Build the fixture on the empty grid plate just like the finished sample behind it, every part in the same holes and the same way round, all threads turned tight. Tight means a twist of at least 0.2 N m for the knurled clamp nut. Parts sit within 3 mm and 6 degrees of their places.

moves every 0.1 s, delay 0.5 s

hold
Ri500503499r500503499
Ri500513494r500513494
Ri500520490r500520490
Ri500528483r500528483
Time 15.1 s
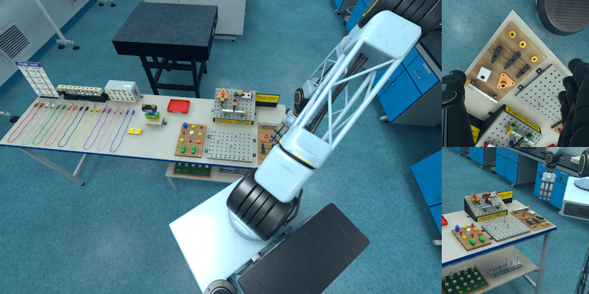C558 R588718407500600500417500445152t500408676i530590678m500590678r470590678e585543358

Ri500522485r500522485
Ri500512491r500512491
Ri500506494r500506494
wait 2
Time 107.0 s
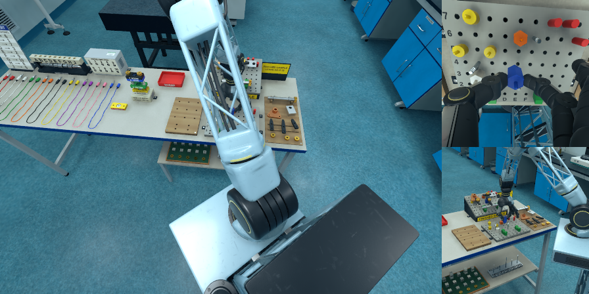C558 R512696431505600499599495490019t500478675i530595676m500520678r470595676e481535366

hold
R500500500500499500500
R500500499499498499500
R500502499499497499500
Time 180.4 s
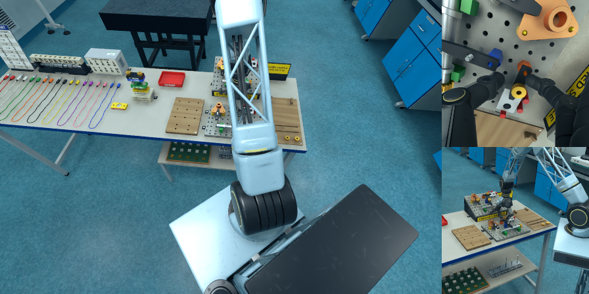C558 R518700441500600501476499597033t500472675i530618663m500528678r470621660e504536375

R473503514r500500501
R469502497i500502498m500501500r500503498
R467499492
R473499487t500506499i500503497
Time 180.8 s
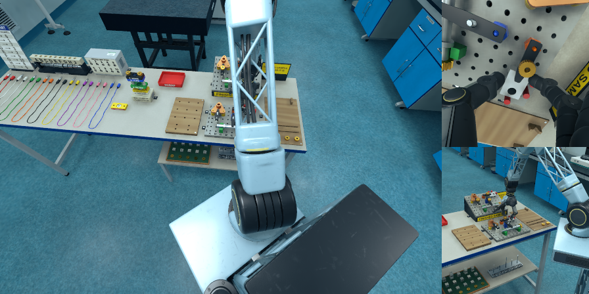C558 R529700445500600500475500597034t500471676i530623659m500528678r470623658e508539379

R491499474t500508498
R512499470t500505499
R522501485t500501500
R527502502i500504496
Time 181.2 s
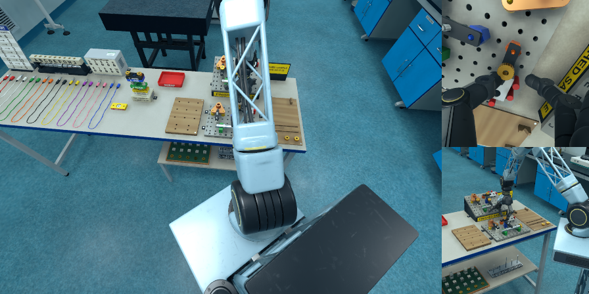C558 R520700449500600500475500597038t500465677i530622659m500526678r470624657e502540379

R535501508t500499500
R531499514m500492498
R513498528m500489498
R488500530m500496499
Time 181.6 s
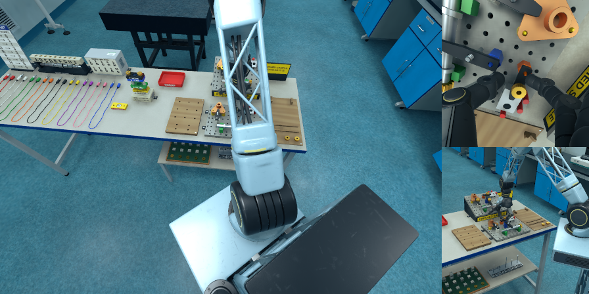C558 R519700441500600501475499597036t500472676i530622660m500530679r470625657e504536375

R473503514i500503497m500499500r500499500
R469502498m500501500r500503497
R467499492i500504496r500502498
R473499487t500506499m500501500
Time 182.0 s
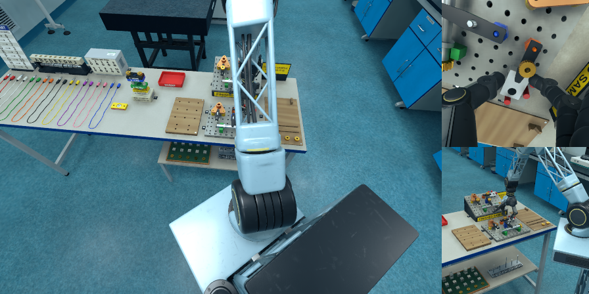C558 R529700445500600500475500597034t500471676i530622659m500528678r470625657e509539379

R491499474t500508498i500503497e493488486
R511500471t500505499
R521501485t500501500
R527502502
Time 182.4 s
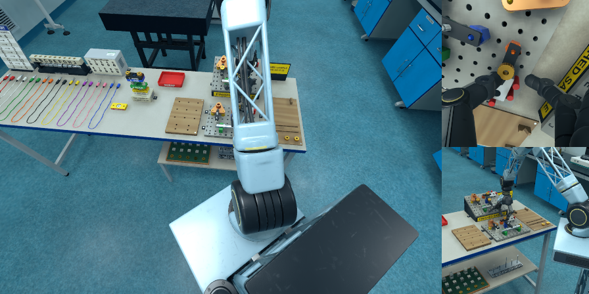C558 R520700449500600500475500597038t500465677i530621660m500526678r470624658e503540379

R535500508i500503497m500497500
R531499514m500492499
R513498527m500490498
R488500530i500503497m500496499
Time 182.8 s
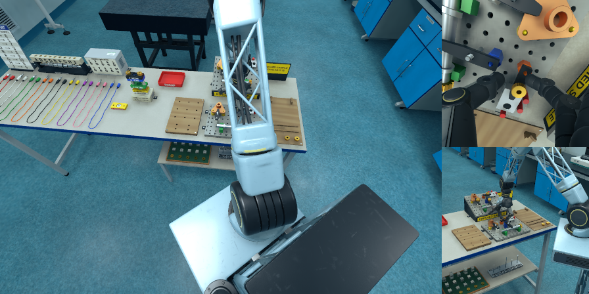C558 R519700441500600501475499597035t500471675i530621661m500530678r470625657e504536375

R473503514m500499500
R468502498i500503497m500501500
R467499492i500503497
R474499487t500506499i500503497m500501500
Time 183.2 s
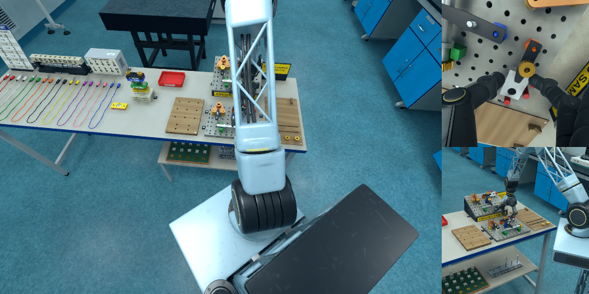C558 R529699445500600500476500597034t500471676i530619662m500528678r470625657e508539379

R492499474t500508498
R511500471t500505499
R521501485t500501500
R527502502i500506495
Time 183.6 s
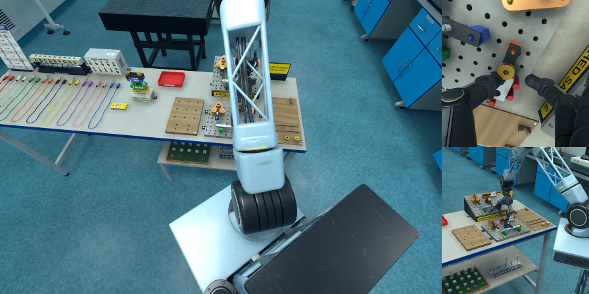C558 R518700449500600500475500597038t500465677i530617663m500526678r470624657e502540379

R535500508
R531499514m500491499
R512498527i500505496m500489498
R488501530i500505496m500496500
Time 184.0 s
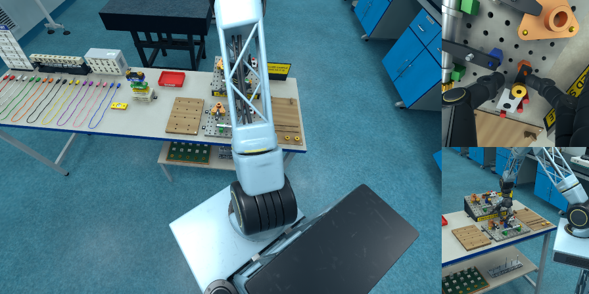C558 R519700441500600501475499597036t500472676i530616665m500530678r470625657e504536375

R473503514i500505496m500501500
R469502498i500504496m500502500
R467498492e477497493
R473499487e483493491
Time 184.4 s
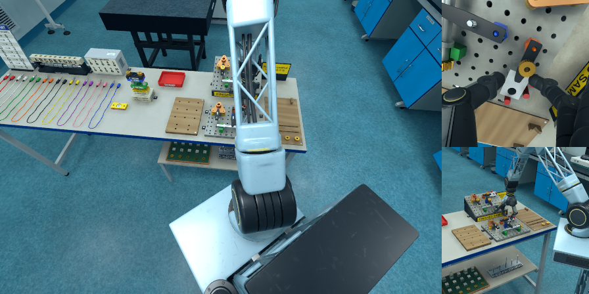C558 R529699447500600500475500597032t500471676i530619662m500527678r470623658e509538378

R490499474t500508498
R511500470
R522501485t500502499
R527502502t500499500
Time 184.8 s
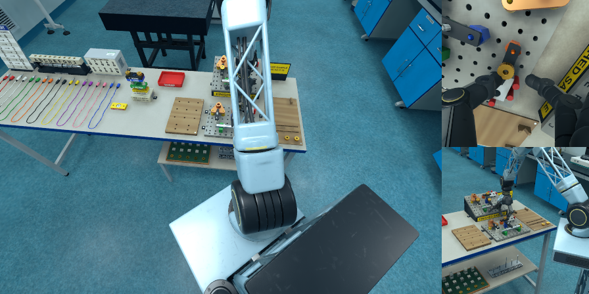C558 R519700449500600500475500597039t500465677i530623658m500527678r470624657e502540379

R535500508m500496500
R533499505m500491499
R519498502m500489498
R503500501m500496499
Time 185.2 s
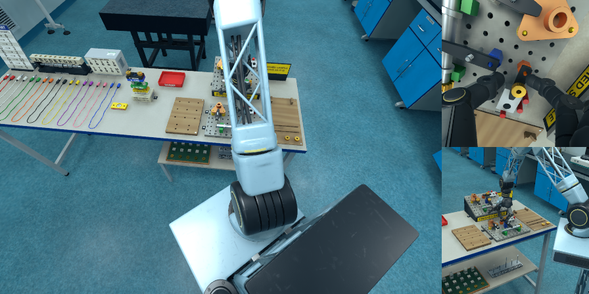C558 R518700441500600501476500597034t500472676i530624657m500528678r470625657e503536375

Rm500501500
hold
R499499503
R495500518
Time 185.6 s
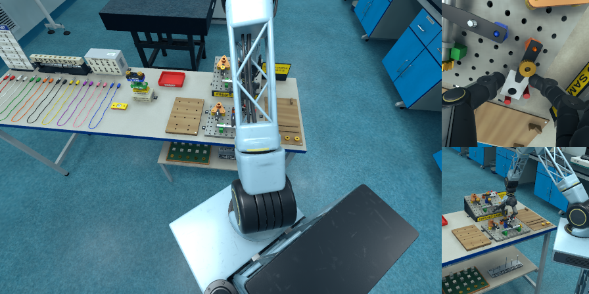C558 R529700443500600500475500597034t500471676i530624657m500528678r470625657e510537377

R489501531
R479503522
R470502504
R468499492
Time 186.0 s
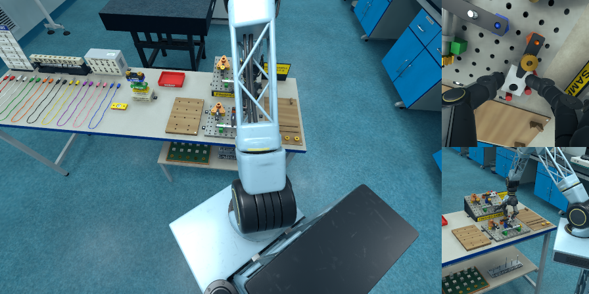C558 R530700443500600500476500597033t500471676i530624657m500527678r470625657e510537377

R468498491t500505499
R483499482t500509499
R502499469t500508499
R517500475t500503500
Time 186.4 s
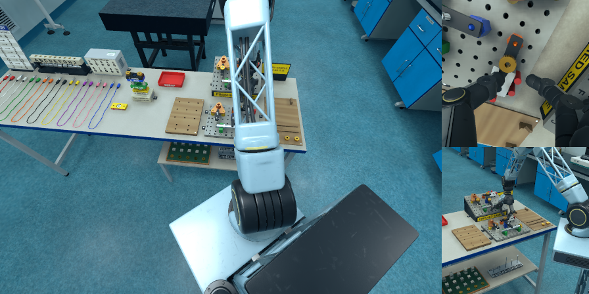C558 R524701450500600499475501597038t500466676i530624657m500527678r470624657e505541379

R524502494t500499500
R530502507t500499500m500499500
R536500510e515506507
R523498520m500490499
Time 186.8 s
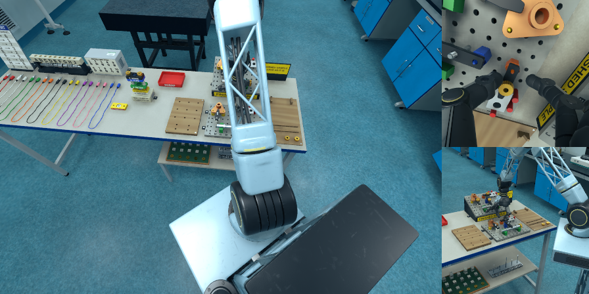C558 R516700444501600500475500597034t500470676i530624657m500527678r470625657e503537375

R500499531m500493499
R479502523m500498500
R470503505m500501500
R468499493
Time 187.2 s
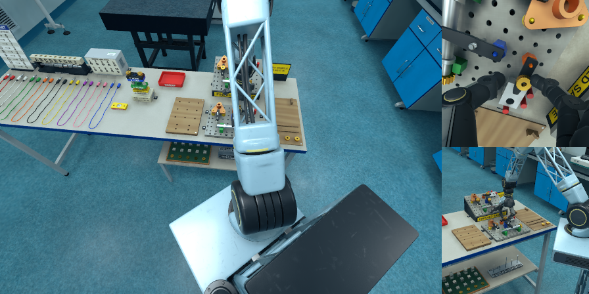C558 R527700442500600500475500597038t500471676i530624657m500532679r470625657e508537376

R467498491
R482499481t500508498
R502500469t500508498
R519500476t500502500
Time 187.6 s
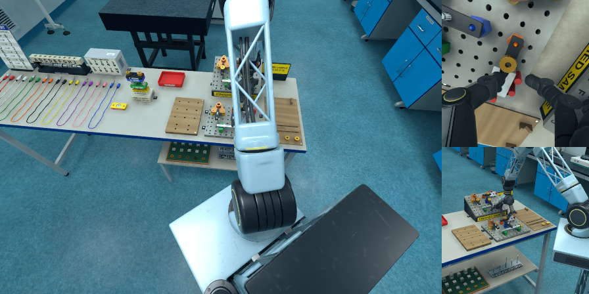C558 R524700450500600499475501597036t500467677i530624657m500526678r470624657e505541379

R525502494
R529502507
R535499510m500494499
R522498520m500490498
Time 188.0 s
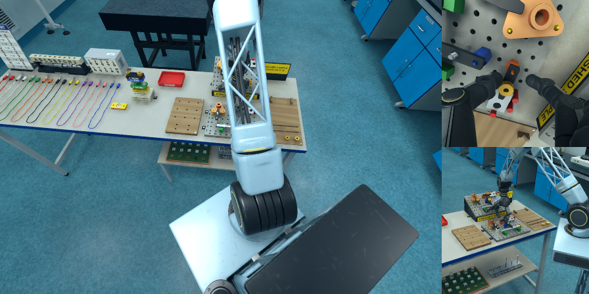C558 R516700444501600500475500597034t500470676i530624657m500527678r470625657e502537375

R500499531m500492498
R479502523m500498500
R470502505m500501500
R469500493
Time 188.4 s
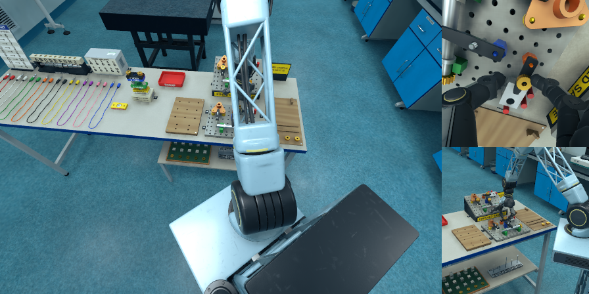C558 R527700442500600500475500597038t500471676i530624657m500532679r470625657e509537376

R468499491t500504499
R482499482t500508498
R501499470t500508498
R517500475t500503499e508490493
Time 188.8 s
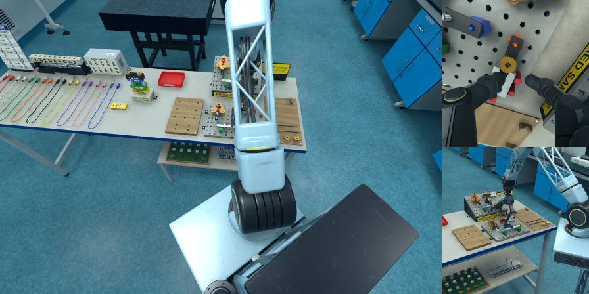C558 R524700450500600499476501597036t500467677i530624657m500526678r470624657e506540379

R524502494t500499500
R530502507t500499500
R536500510m500495499
R523498520m500490498
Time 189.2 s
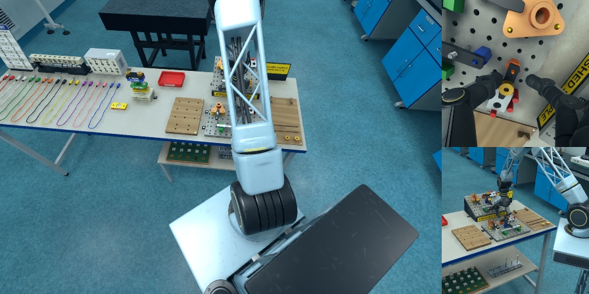C558 R516700444501600500476500597034t500470676i530624657m500527678r470625657e503537375

R500499531m500493499
R478502523m500498500
R470503505m500501500
R468500493
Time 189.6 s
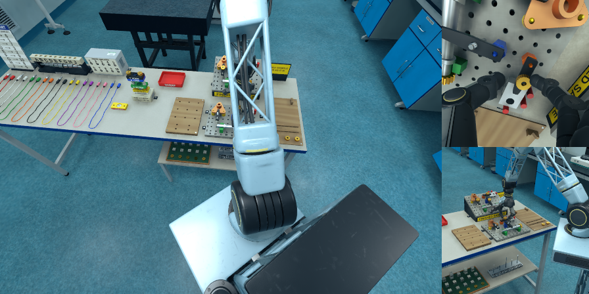C558 R526700442500600501475500597040t500471676i530624657m500534679r470625657e509537376

R467499490
R479499481t500507499
R500500470t500507499
R518500476t500502500
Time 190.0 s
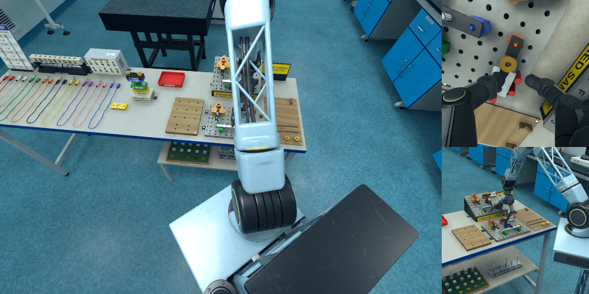C558 R524700450500600500475501597035t500468676i530624657m500526678r470624657e505541379

R525502494
R530501507m500498500
R537499510
R529498517m500491499
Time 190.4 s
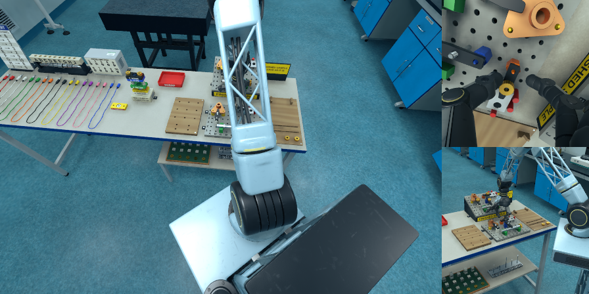C558 R517700442501600500475500597033t500471676i530624657m500527678r470625657e502537375

R504499523m500492499
R479502518m500498500e483510506
R469503505
R470500495m500501500
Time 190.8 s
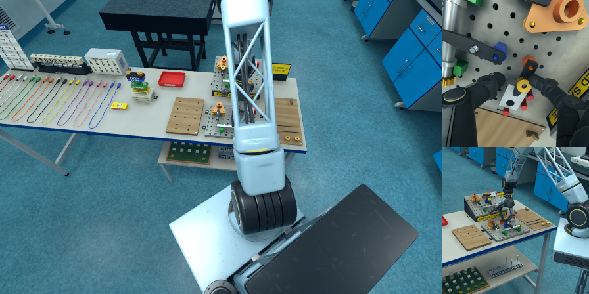C558 R527700442500600500475500597038t500471676i530624657m500533679r470625657e509537376

R473497490m500501500
R486498482
R499499475
R514501483
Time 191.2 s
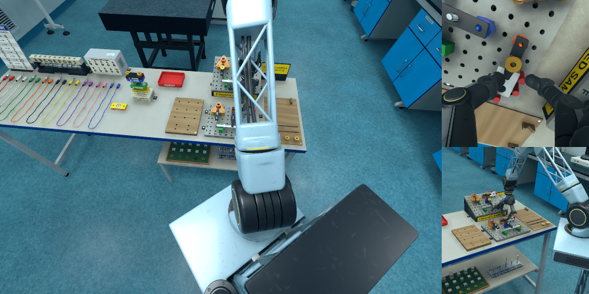C558 R525700448500600500476500597032t500471676i530624657m500526678r470624657e505540378

R523502497
R530502507
R536499509m500495499
R524498516m500490498
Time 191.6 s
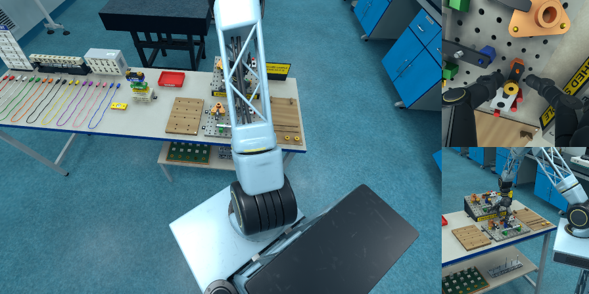C558 R517700443500600500476500597033t500470676i530624657m500527678r470625657e502536375

R502499523
R479501519m500498500
R470503505m500501500
R470500494
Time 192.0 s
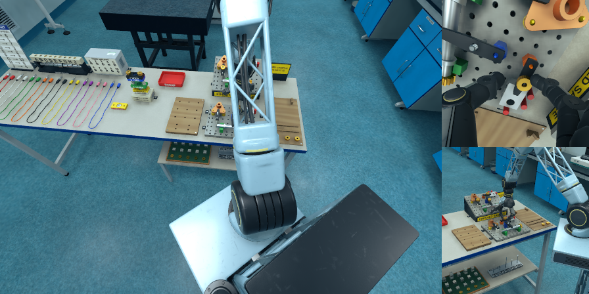C558 R527700442500600500475500597038t500471676i530624657m500532679r470625657e509537376

R472498492m500501500
R483498495t500503499
hold
hold
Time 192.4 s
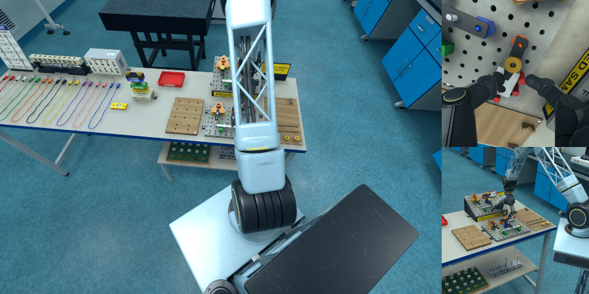C558 R525700448500600500476500597032t500470676i530624657m500526678r470625657e506540378

hold
hold
R503499487
R507500477
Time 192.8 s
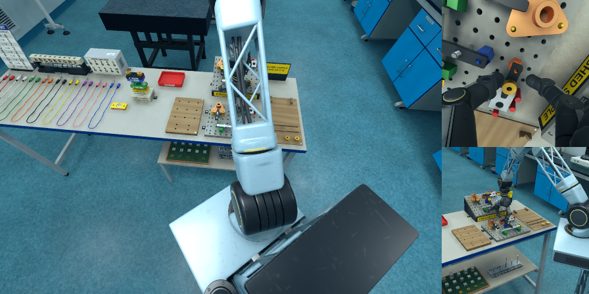C558 R516700446500600500476500597033t500470676i530624657m500527678r470625657e502538377

R515501482
R522502497
R531501507
R537499509m500494499
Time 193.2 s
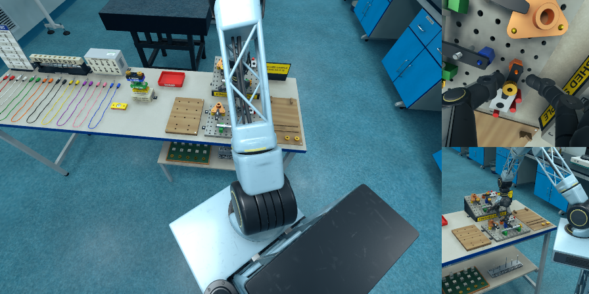C558 R516700446500600500476500597033t500471676i530624657m500527678r470625657e502538376

R526498512m500489498
R504499516m500494499e496507507
R482501511m500499500
R473503500500498499500
